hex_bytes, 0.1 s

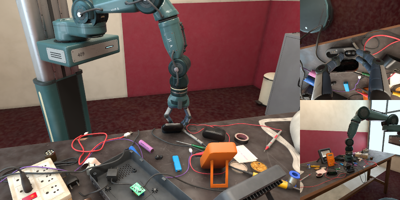R 96 440 686, 0 100 0, 100 0 0, 26, tips 0 -21 122, 10 20 123, -10 20 123. Camera 477, -1 44 90, 100 2 0

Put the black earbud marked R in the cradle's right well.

80D80378C800800800ADD800800800800800800800800800
